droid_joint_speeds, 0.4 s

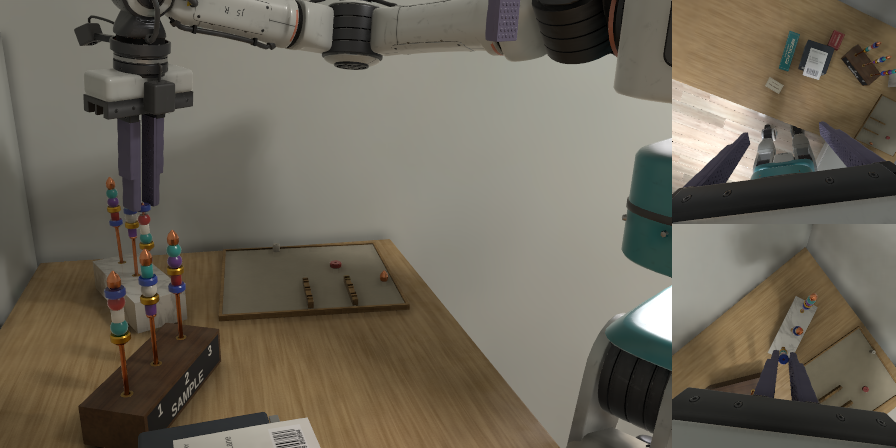R joints 53 78 -40 77 -108 99 -109, 419 -623 176, 3 -13 -99, -98 -22 0, 19. L joints 130 2 -92 77 -50 98 -103, 370 -51 403, 0 0 -100, 0 -100 0, 128. Torso joints 383. Base. Camera 770 158 416, -63 -71 -32, -75 66 0

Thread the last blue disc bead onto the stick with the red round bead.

[-0.02, 0.00, -0.01, 0.00, 0.01, -0.03, 0.00, 0.78, 0.00, 0.00, 0.00, 0.00, 0.00, 0.00, 0.00, 0.00, 0.000, 0.000, 0.000, 0.000]
